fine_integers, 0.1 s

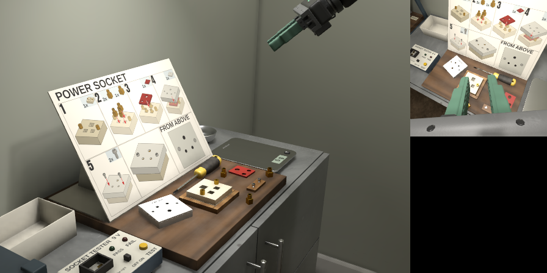R 614 148 383, 50 57 -66, 75 -66 0, 24. Camera -58 892 550, 72 -59 -36, -63 -78 1
61445,14770,38320,-23553,-10608,-10716,2401

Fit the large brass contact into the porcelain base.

61480,14881,36258,-23553,-10609,-10714,2401
